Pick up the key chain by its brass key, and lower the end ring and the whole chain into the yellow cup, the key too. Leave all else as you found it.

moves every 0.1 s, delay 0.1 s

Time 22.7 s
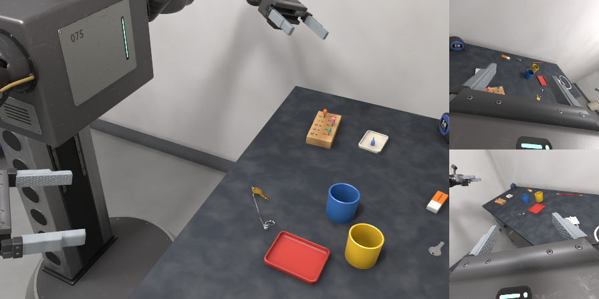C537 R449606360588526539539504408110e347634347 L548596489550524417422469445110e509596607

hold
R500498500 L500498500
R500495500e500495500 L500495500e500495500
R500489500e500489500 L500489500e500489500
R500484500e500483501 L500484500e499482501
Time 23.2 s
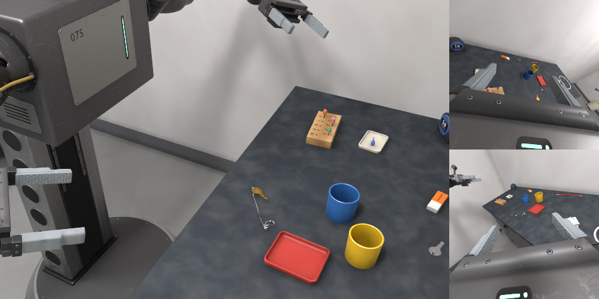C537 R449604359588526539539504408110e347632346 L548593489550524417422469445110e509594607

R500479500e500479500 L500479500e500479500
R500475500e500476499 L500475500e501477499
R500472500e501474497 L500471500e503477498
R500474500e500475498 L500474500e502478499
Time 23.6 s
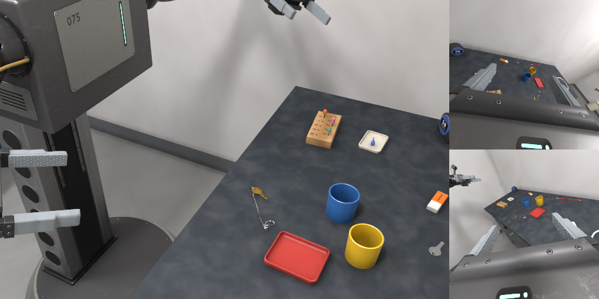C537 R449594359588526539539504408110e347623346 L548584489550524417422469445110e509586606

R500477500e500478500 L500477500e501478500
R500478501e500478501 L500479500e500478500
R500476501e500477500 L500476500e500477500
R500477500e500477500 L500476500e500477500
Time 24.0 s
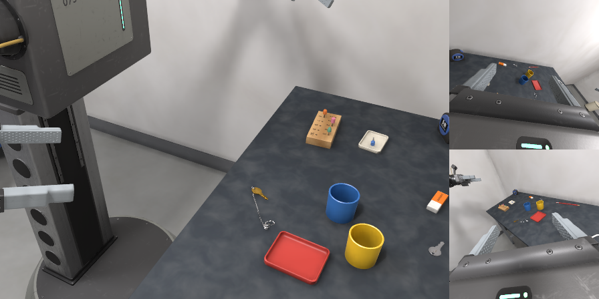C537 R449585360588526539539504408110e347613346 L548574489550524417422469445110e509576606

R499478500e500478500 L500477500e500477500
R499479500e500479501 L500479500e500478500
R500477500e500478500 L500478500e500478500
R500477500e500477500 L499477500e500478500
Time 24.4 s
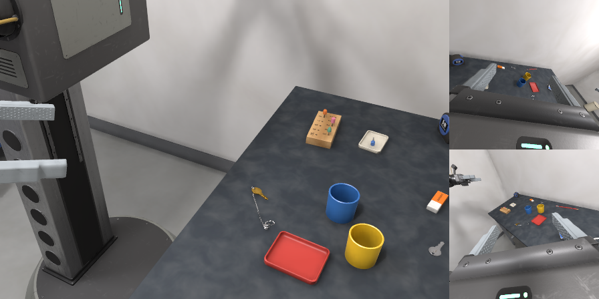C537 R449576360588526539539504408110e347604346 L548565489550524417422469445110e510567606

R500476500e500476500 L500476500e500477500
R500478500e500477501 L500477500e499476501
R500477500e500477500 L500477500e499476501
R500476500e500477499 L500477500e500477500
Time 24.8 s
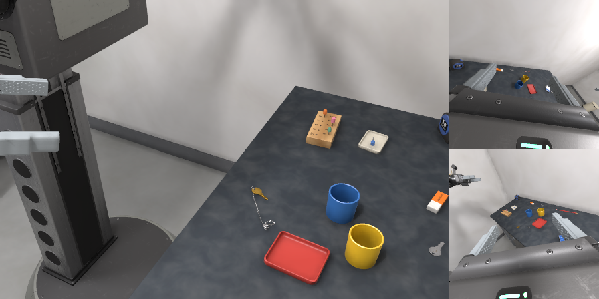C537 R449566360588526539539504408110e347595346 L548556489550524417422469445110e509558606

R500478500e500478500 L500478500e500478500
R500479500e500479501 L500479500e500478500
R500478500e500477500 L500477500e500477500
R500477500e500477500 L500477500e500478500
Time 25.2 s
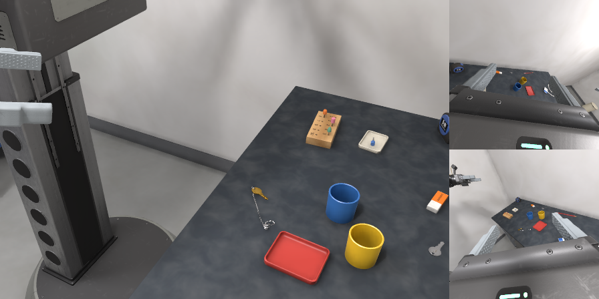C537 R449557360588526539539504408110e347586346 L548546489550524417422469445110e510549606

R500481500e499480502 L500482500e498478502
R500487500e499485504 L500487500e497481502
R500493500 L500492500
hold
